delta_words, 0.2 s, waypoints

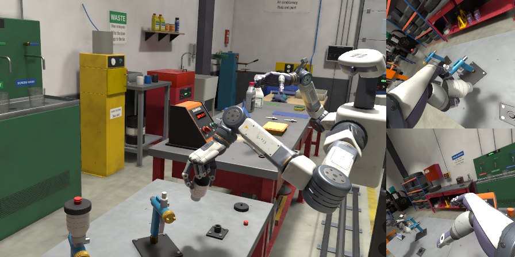R 349 183 1631, -46 43 -78, -88 -31 35, 96, tips 15 -12 123, 21 106 124, 4 106 125, -13 107 122, -28 104 102. L 45 424 1047, 3 100 -5, 94 -1 33, 45, tips 15 -17 124, 24 -77 125, 7 -77 125, -10 -42 56, -22 -41 51. Base. Camera 654, 1 24 97, 100 -5 0

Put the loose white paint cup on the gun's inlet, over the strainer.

R right 0 L left 27 up 23 near 12 tipnear 9 ccw 3 tipright 3 close 15t502477495i499511499m500511497r500500500l500500500 B500499500
